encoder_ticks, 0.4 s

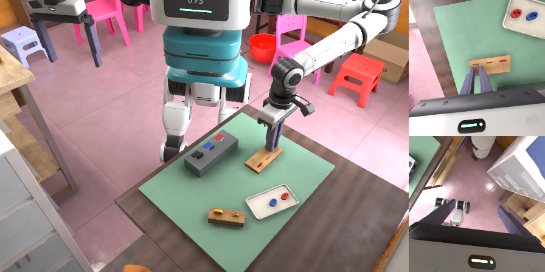R joints -24 129 40 109 -53 87 -141, 390 -297 270, 0 0 -100, 0 -100 0, 128. L joints 107 61 -120 117 -89 73 -69, 398 285 41, 0 0 -100, 84 -55 0, 14. Torso joints 304. Base. Camera 1078 211 728, -70 -14 -70, -19 98 0
1780,3519,2498,3283,1441,3041,444,128,3269,2741,680,3379,1030,2878,1258,14,304,0,0,2048

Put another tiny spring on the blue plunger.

1780,3519,2498,3282,1441,3041,444,128,3269,2741,680,3379,1030,2878,1258,7,304,0,0,2048
